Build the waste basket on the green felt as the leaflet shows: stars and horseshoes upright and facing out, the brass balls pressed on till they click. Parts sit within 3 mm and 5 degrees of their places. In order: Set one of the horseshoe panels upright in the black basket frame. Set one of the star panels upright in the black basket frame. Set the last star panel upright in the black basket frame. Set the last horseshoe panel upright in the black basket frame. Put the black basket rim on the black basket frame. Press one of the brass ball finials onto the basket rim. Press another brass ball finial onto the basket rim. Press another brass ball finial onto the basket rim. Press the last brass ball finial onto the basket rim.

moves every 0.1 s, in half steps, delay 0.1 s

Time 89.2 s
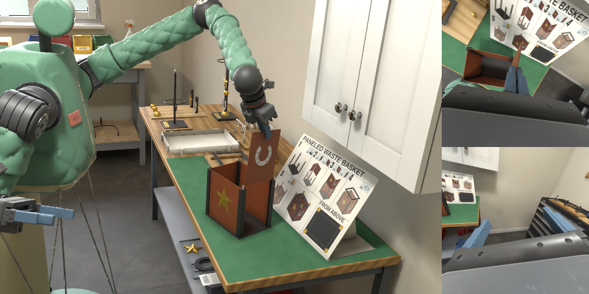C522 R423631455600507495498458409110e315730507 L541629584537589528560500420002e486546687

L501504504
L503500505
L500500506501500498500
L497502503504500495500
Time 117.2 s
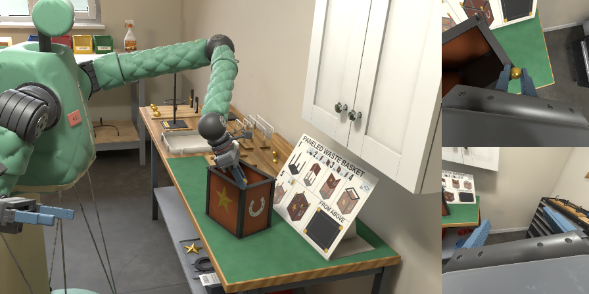C522 R423631455600507495498458409110e315730507 L525666571551586492486499401022e499581696

hold
hold
hold
L498496499499500502515
hold
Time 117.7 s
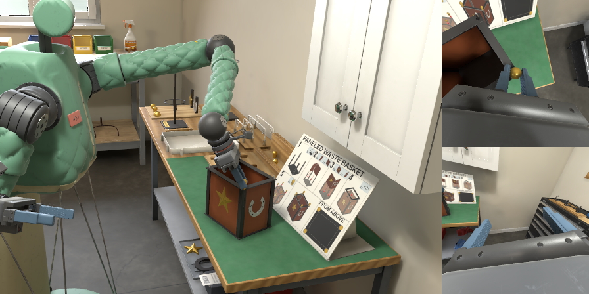C522 R423631455600507495498458409110e315730507 L525666571551586492486499401022e499581696

hold
hold
L497494503
L497484503
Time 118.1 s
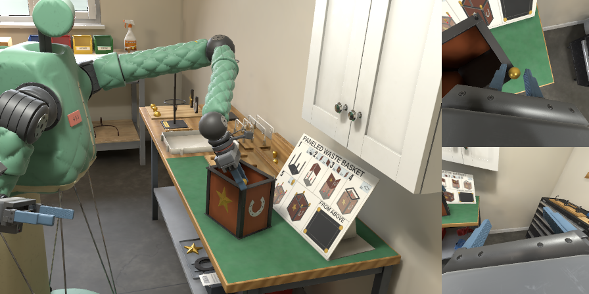C522 R422631455600507495498458409110e315730507 L525666571550586492486499401037e499581696

L497466503
L499440504
L500420506501498498500e489460503
L502412517501496498500e485454510
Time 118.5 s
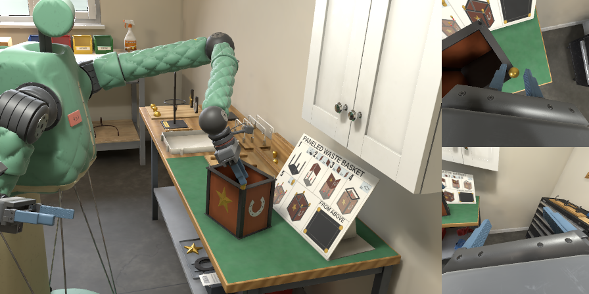C522 R423631455600507495498458409110e315730507 L525659571550586492486498401037e498578697

L504422532500494500500e484462527
L510440561500492500500e482476549
L516464585500492500500e481490569
L517486602500492500500e479502583
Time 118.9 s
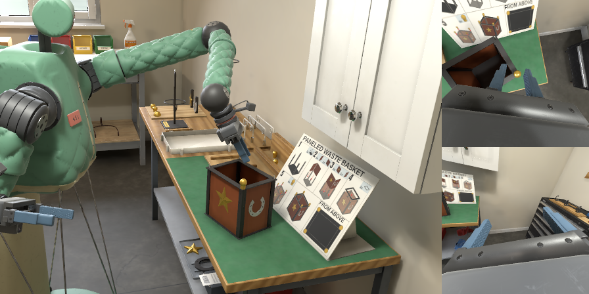C522 R422631455600507495498458409110e315730507 L526643578551586494490499400037e494568705

L519494611500492500500e476506589
L518498615500492500500e471508592
L519498611500492500500e469514591
L523498612502492501500e465514588
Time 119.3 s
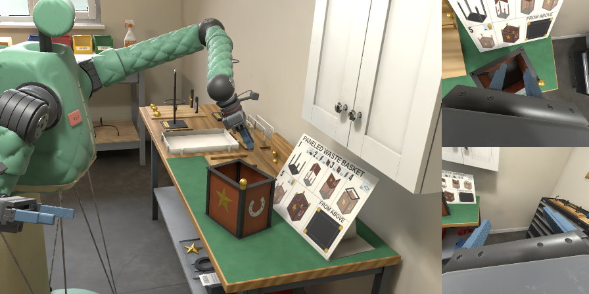C522 R423631455600507495498458409110e315730507 L531642600551586497496499400037e488568725

L529498612502492499500e465516584
L538498610501492498500e464520579
L546498606500492500500e464518571
L551498603500492500500e467520559
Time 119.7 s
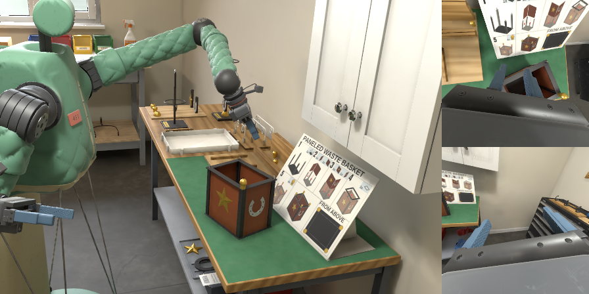C522 R422631455600507495498458409110e315730507 L537642624552586500502499400037e479571744

L554498600500492500500e468520556
L555496600500492500500e470520550
L556498598501492498500e471520546
L555506594501492498500e478522535
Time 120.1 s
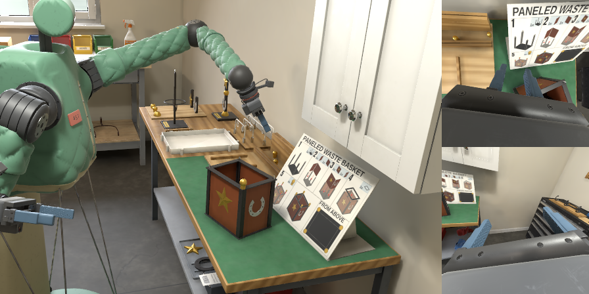C522 R423631455600507495498458409110e315730507 L549642645551586503507499400037e471575758

L555518588502492499500e484524529
L553538571500492500500e496528515
L551558556500492500500
L552576543501492498500
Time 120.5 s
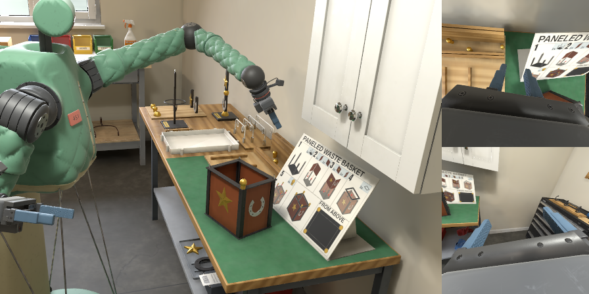C522 R422631455600507495498458409110e315730507 L561647663551586506513499401037e467580765

L552588537501492498500
L551592533501492498500e529544479
L549592532501492498500e527538478
L549592532501492498500e530542473
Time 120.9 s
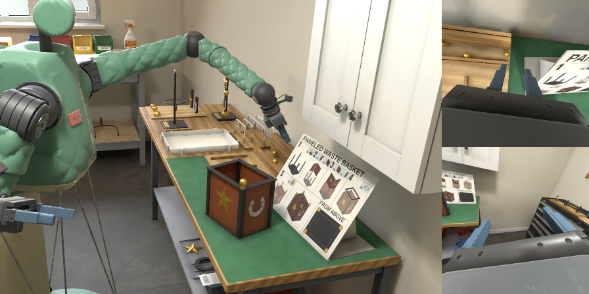C522 R423631455600507495498458409110e315730507 L573665672551586510519500402037e470589764

L547588532501492498500
L546586529501492498500
L542586528500492500500
L533574522e524540473
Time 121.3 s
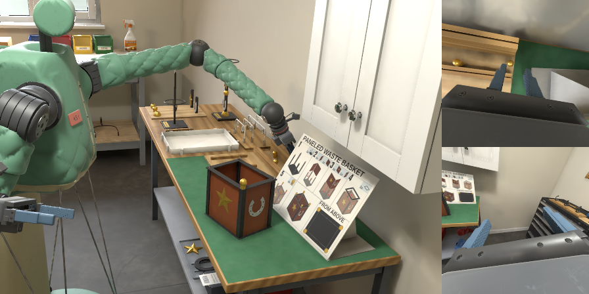C522 R423631455600507495498458409110e315730507 L584685678550585513525500403037e475598760

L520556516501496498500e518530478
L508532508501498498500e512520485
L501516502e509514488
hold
